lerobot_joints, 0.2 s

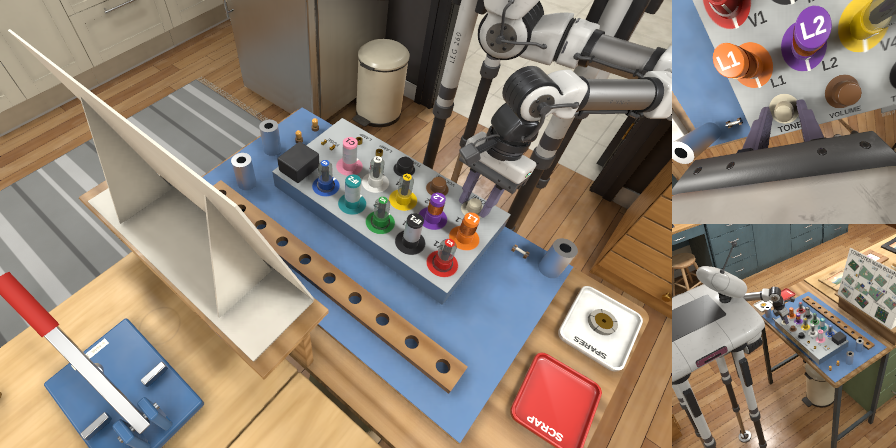R joints -98 92 78 138 87 87 145, 565 154 941, 21 -2 -98, -9 -100 0, 36. Torso joints 612. Base. Camera 1123 299 1572, -45 -39 -80, -66 75 0
{"j1.pos": -98.2, "j2.pos": 91.7, "j3.pos": 78.0, "j4.pos": 137.6, "j5.pos": 87.1, "j6.pos": 86.8, "j7.pos": 145.3, "grip.pos": 32, "t1.pos": 612.1, "forward.pos": 0.0, "left.pos": 0.0, "turn_left.pos": 0.0}

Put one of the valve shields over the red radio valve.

{"j1.pos": -98.2, "j2.pos": 92.6, "j3.pos": 75.9, "j4.pos": 137.1, "j5.pos": 85.0, "j6.pos": 87.6, "j7.pos": 145.6, "grip.pos": 48, "t1.pos": 612.2, "forward.pos": -0.1, "left.pos": -0.2, "turn_left.pos": 0.0}
